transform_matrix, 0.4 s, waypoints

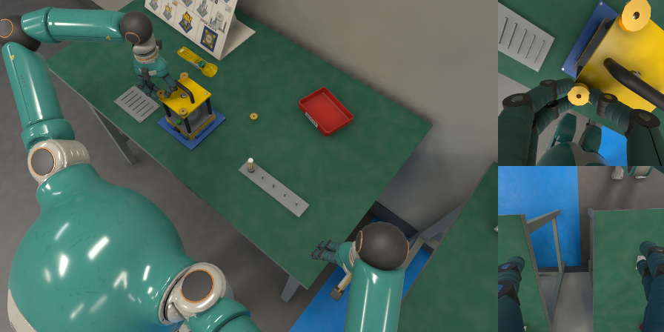R 322 -427 203, 1 1 -100, 0 100 1, 126, tips 0 -75 146, 12 74 147, -12 74 147. L 422 256 153, 0 0 -100, 47 -88 0, 13, tips 0 15 145, 12 -15 146, -12 -15 147. Base. Camera 97 -376 968, 33 31 -89, 65 -76 -2
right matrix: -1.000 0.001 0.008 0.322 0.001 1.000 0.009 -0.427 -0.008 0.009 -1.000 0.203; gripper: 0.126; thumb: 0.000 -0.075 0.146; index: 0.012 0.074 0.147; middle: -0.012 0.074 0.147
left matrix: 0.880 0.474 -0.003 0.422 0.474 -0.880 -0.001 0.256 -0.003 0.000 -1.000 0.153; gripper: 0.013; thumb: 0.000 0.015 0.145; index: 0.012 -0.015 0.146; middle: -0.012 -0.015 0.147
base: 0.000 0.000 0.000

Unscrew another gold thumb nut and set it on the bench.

left matrix: 0.882 0.472 -0.003 0.422 0.472 -0.882 -0.001 0.256 -0.004 -0.001 -1.000 0.156; gripper: 0.000; thumb: 0.000 0.001 0.139; index: 0.012 -0.005 0.143; middle: -0.012 -0.004 0.143
